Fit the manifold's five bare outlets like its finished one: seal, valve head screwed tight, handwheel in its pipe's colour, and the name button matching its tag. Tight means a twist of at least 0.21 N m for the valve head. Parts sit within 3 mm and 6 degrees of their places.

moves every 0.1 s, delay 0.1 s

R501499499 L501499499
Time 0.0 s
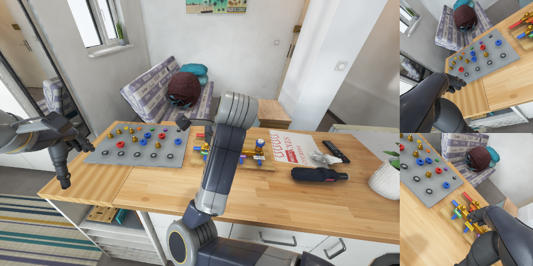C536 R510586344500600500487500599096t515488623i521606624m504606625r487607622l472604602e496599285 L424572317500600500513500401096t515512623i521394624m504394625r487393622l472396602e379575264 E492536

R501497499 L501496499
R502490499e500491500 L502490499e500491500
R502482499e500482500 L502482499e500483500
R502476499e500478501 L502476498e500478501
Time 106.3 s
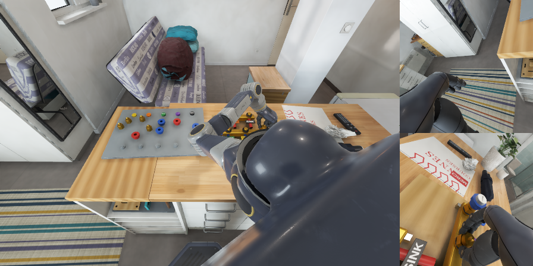C548 R583641389500600500598500482020t511531623i524562624m506569626r490543556l478542551e505601334 L373621242500600500570500429096t515512623i521394624m504394625r487393622l472396602e415605156 E455548

Rt513531486i497489496
hold
R500498498500500500500
hold
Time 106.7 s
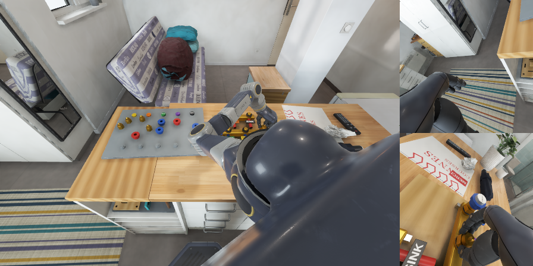C548 R583641389500600500598500482020t513531623i524562624m506569626r490543556l478542551e505601334 L373621242500600500570500429096t515512623i521394624m504394625r487393622l472396602e415605157 E455548

hold
hold
R500499499500500500500
hold
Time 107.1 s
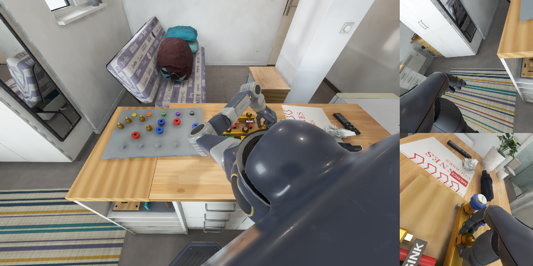C548 R582641389500600500599500483019t513531623i524562624m505569626r490543556l478542551e505601334 L373621242500600500570500429096t515512623i521394624m504394625r487393622l472396602e414605157 E455548

Rt513530487m500479491
hold
Rt510523491i498491497m500484494
Rt493500500i500499500m500495499
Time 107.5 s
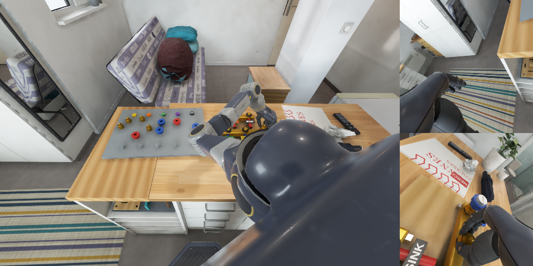C548 R583641390501600500599499483002t527546619i523559624m505566625r490543556l478542551e505601334 L373621242500600500570500429096t515512623i521394624m504394625r487393622l472396602e414605157 E455548

Rt491480507i501504501m500505501
Rt490478507i501506501m500507501
Rt490479506i501506501m500507501
Rt491482504i500506500m499506500
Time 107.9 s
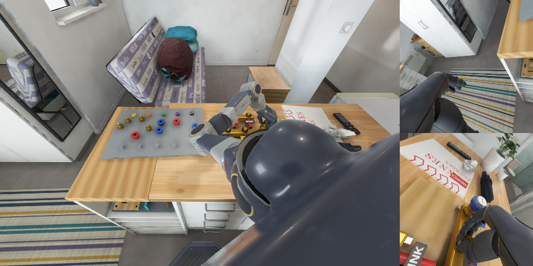C548 R583640390501600501598499483015t523537622i524563624m505571626r490543556l478542551e505601334 L373621242500600500570500429096t515512623i521394624m504394625r487393622l472396602e414605157 E455548

Rt493487501i500509501m500507500r500498503l501498502
Rt497492500i500509500r500499503l500499502
Rt499495501m501501500r500498506l501498505
Ri500502500m501496499l500500504
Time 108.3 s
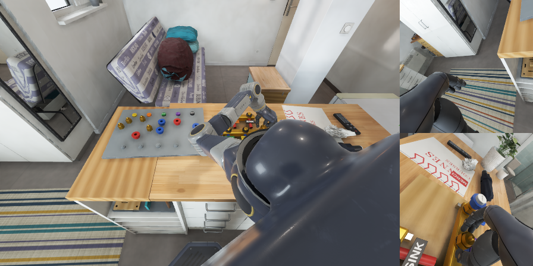C548 R582640389500600500598500483040t514521624i524573625m505578626r490542559l478541553e505601334 L373621242500600500570500429096t515512623i521394624m504394625r487393622l472396602e414605157 E455548

R500499499i500499500l500499503
R501499496500501500500r500500502l500500502
R502498493500503501500m500499500r500500502l500500502
R502492495r500500502
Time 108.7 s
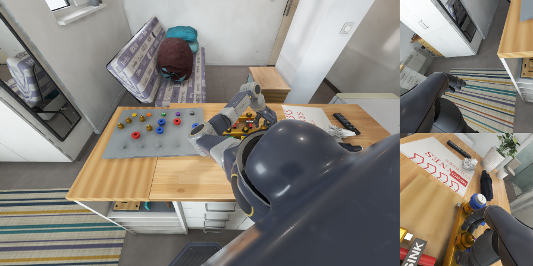C548 R583640389500600500598500482039t515520625i524573625m506574625r490541563l478540557e505601334 L373621242500600500570500429096t515512623i521394624m504394625r487393622l472396602e415605157 E455548

R501485498r500500502
R498474500500499500500l501500501
R493465502500497500500
R482461508500494500500l500499501
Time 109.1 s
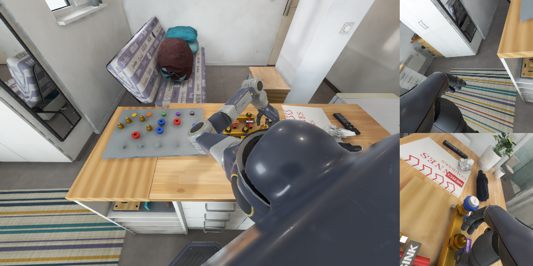C548 R582632388500600500598500481039t515520625i524573625m506574625r490541565l479540559e503597336 L373621242500600500570500429096t515512623i521394624m504394625r487393622l472396602e414605157 E455548

R470463513500490500500t500499499i500502500m500501500l500499501e482483502
R460473517500486500500e478488496
R454484520500483500500t500499500e478494491
R452494521500482500500e479498489
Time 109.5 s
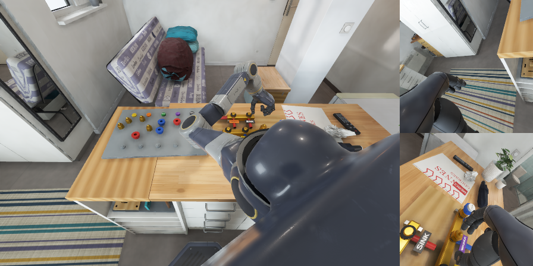C548 R567618395500600500600500499040t515519624i524575625m506575625r490541566l479539560e495592335 L373621242500600500570500429096t515512623i521394624m504394625r487393622l472396602e414605157 E455548

R452501521500482500500e481500488
R452504521500483500500
R452506521500483500500
R451507520500482501500
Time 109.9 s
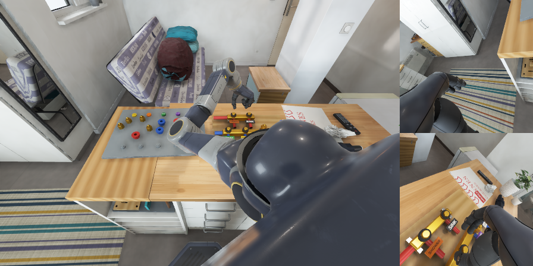C548 R545618405500600500597500526041t515519624i524575625m506575625r490541566l479539560e488593329 L373621242500600500570500429096t515512623i521394624m504394625r487393622l472396602e415605157 E455548

R451507519500482501500
R450507518500482500500e488498491
R450508515500482500500e488497491
R449507512501483501500
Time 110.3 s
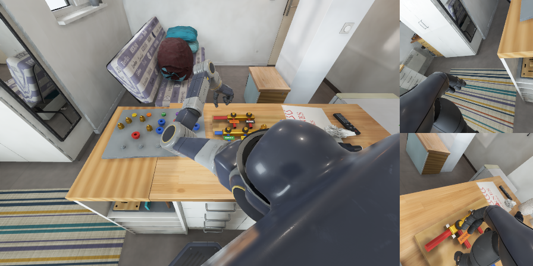C548 R523622413500600499586500552041t515519624i524575625m506575625r490541566l479539560e482592325 L373621242500600500570500429096t515512623i521394624m504394625r487393622l472396602e415605157 E455548

R449507510501483501500
R448508507500482500500
R448508504500482500500
R448508500501483501500
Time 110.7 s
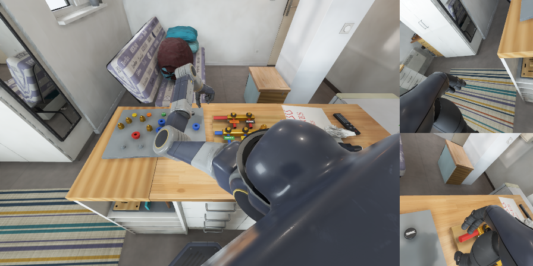C548 R499626418501600499569500573041t515519624i524575625m506575625r490541566l479539560e479593321 L373621242500600500570500429096t515512623i521394624m504394625r487393622l472396602e415605157 E455548

R448508496500483501500
R448508493500482501500e489499486
R449508490500482501500e489500484
R449508486500482500500e490502484
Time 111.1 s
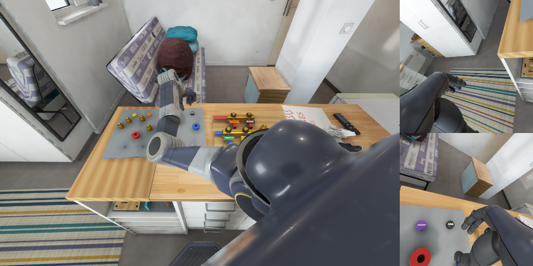C548 R476630416500600500547500589041t515519624i524575625m506575625r490541566l479539560e474593315 L373621242500600500570500429096t515512623i521394624m504394625r487393622l472396602e415605157 E455548

R450508483500483500500
R451508482500483501500
R452509481500483501500
R454509482500485501500
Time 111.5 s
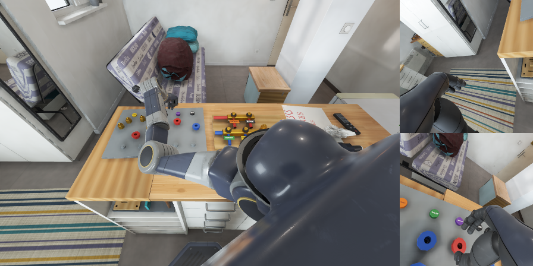C548 R453633409500600500521500598041t515519624i524575625m506575625r490541566l479539560e471594308 L373621242500600500570500429096t515512623i521394624m504394625r487393622l472396602e415605157 E455548

R456510483500487500500
R462510485501491500500
R470510488500496501500e497495498
R479510491e497494501
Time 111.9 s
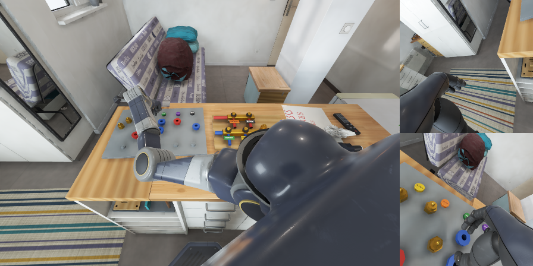C548 R434638402501600500505500600041t515519624i524575625m506575625r490541566l479539560e469594306 L373621242500600500570500429096t515512623i521394624m504394625r487393622l472396602e415605157 E455548

R487509494
R495505497
hold
hold
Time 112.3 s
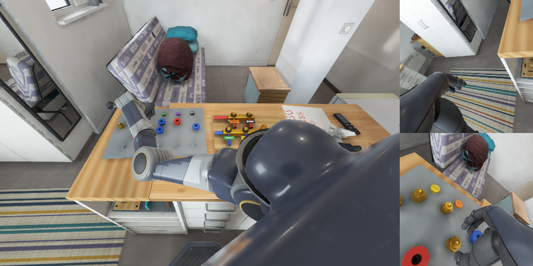C548 R429641400500600500504500600041t515519624i524575625m506575625r490541566l479539560e469593306 L373621242500600500570500429096t515512623i521394624m504394625r487393622l472396602e415605157 E455548

hold
hold
R502500501
R503500501
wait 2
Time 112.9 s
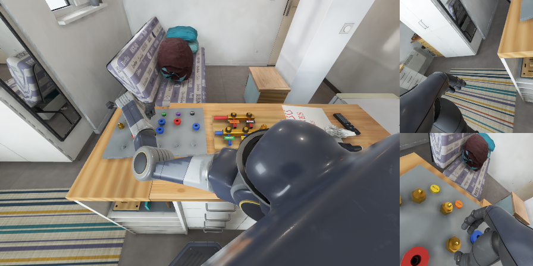C548 R429641400500600500504500600041t515519624i524575625m506575625r490541566l479539560e469593306 L373621242500600500570500429096t515512623i521394624m504394625r487393622l472396602e415605157 E455548

R502499500
hold
R502503500
R502511500
R502517501
R503519501501499500500
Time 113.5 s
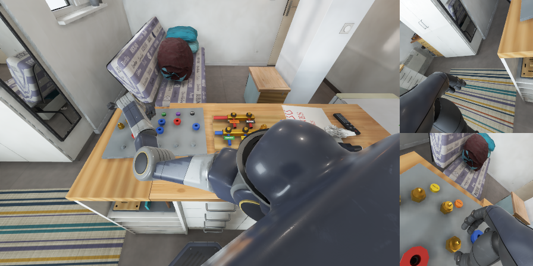C548 R429645400500600499504501600041t515519624i524575625m506575625r490541566l479539560e470595307 L373621242500600500570500429096t515512623i521394624m504394625r487393622l472396602e415605157 E455548

R503518500
R502515500
R501512500t500508500i500494500m500493500
R501508500t500511500i500489500m500489500
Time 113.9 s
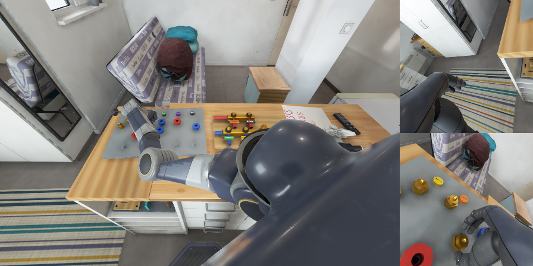C548 R429652400500600500503500600041t515519624i524575625m506575625r490541566l479539560e472597308 L373621242500600500570500429096t515512623i521394624m504394625r487393622l472396602e415605157 E455548

R502504499t500502499i500498500m500499500
Rt501506499i499498500m500498500l500500499
Rt501510497i499498499m500497498r500500497l501500497
Rt501514497i499494499m500493498
